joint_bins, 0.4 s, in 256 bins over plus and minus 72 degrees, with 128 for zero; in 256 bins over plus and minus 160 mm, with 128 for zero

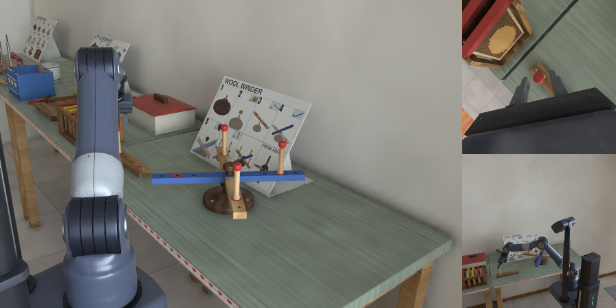R joints -51 50 48 -1 56 2, 491 536 122, 28 33 -90, 76 -65 0, 42. Torso joints 391. Base. Camera -358 -704 625, 70 60 -38, 66 -75 3

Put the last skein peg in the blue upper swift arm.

128 130 128 128 127 128 84 128 128 128 128
